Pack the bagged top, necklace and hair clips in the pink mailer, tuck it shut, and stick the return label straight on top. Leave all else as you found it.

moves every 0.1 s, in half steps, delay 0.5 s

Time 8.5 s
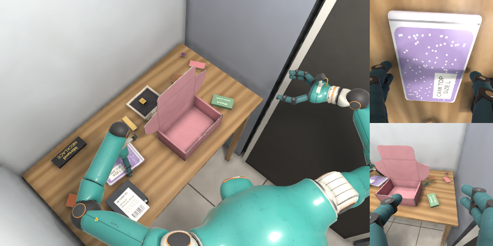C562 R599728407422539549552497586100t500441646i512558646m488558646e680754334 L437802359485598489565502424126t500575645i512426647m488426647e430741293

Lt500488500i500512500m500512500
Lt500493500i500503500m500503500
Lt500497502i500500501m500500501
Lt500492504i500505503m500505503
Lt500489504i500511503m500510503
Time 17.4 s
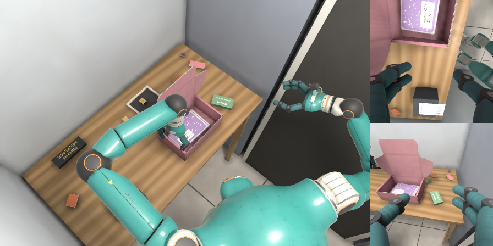C562 R596735403422539549552497586071t500455645i512543646m488543646e679759329 L489757362497600494579499439071t500546646i512459647m488459647e437696311

L403530528504504500500
L408540532504504500500e491516490
L411546534506504500500
L414550532506504500500
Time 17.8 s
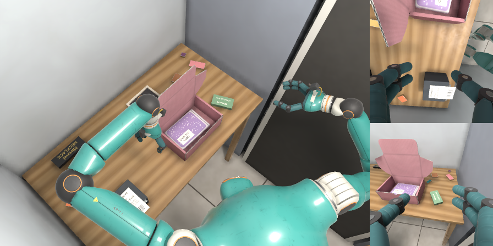C562 R596735403422539549552497586071t500455645i512543646m488543646e679759329 L467752359498600493579497439064t500542646i512461647m488461647e430696300

L425548526506504500500
L443542518504504501500
L465528512
L487512506502502501500
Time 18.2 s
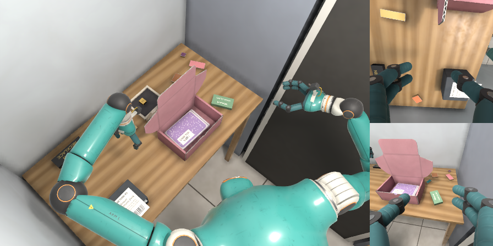C562 R596735403422539549552497586071t500455645i512543646m488543646e679759329 L446760366498600496577499436066t500542645i512460647m488460647e428700297

hold
hold
L500500500
B504500498
